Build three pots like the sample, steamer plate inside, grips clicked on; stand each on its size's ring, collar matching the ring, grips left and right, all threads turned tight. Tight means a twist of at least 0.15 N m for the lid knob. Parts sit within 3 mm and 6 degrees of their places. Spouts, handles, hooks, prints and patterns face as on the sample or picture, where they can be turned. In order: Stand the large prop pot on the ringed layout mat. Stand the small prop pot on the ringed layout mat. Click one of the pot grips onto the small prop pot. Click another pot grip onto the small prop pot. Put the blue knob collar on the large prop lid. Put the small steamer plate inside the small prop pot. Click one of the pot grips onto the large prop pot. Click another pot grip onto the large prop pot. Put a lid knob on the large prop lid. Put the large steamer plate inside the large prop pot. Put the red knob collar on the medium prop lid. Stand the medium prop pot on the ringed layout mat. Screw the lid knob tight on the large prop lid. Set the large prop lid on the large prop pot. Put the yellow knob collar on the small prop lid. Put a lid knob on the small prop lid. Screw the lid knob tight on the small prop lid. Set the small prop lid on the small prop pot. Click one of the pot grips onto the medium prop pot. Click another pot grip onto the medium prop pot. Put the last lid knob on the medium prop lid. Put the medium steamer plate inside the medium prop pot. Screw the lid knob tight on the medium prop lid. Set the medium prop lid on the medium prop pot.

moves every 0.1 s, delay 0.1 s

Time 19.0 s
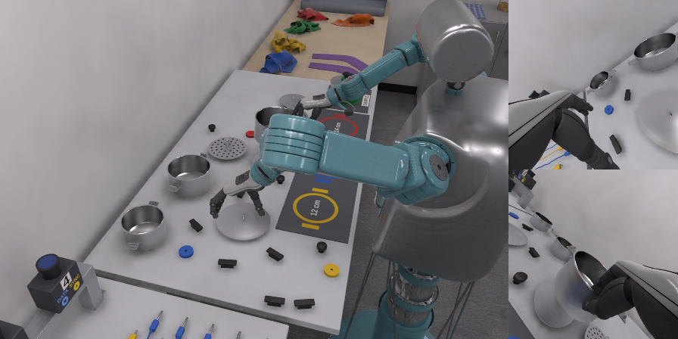C537 R537698582463593503407463507000t515538624i521551626m505553625e640633601 L487691461500600500600500498096t515512623i521394624m504394625e513599402

hold
R506501499
R513503499500499500500
R526507498500497499500
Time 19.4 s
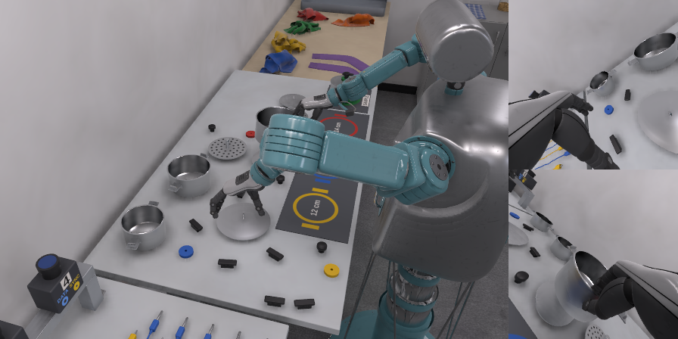C537 R539699581463593503407463507000t515538624i521551626m505553625e641634602 L487691461500600500600500498096t515512623i521394624m504394625e513599402

R536509496500496499500
R546513494500495499500
R551515494500495498500
R554516494500494497500t505523490i499488495m500493496
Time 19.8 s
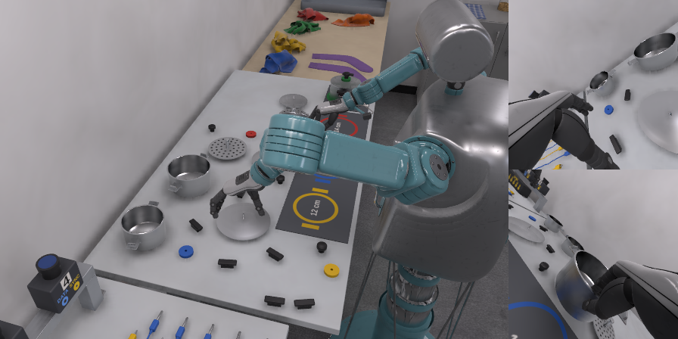C537 R555703579466594501406466501000t516538624i521551626m505553624e654635600 L487691461500600500600500498096t515512623i521394624m504394625e513599402

R552515494500494498500
R548514495500495498500
R542512496500496498500
R530508496499497499500
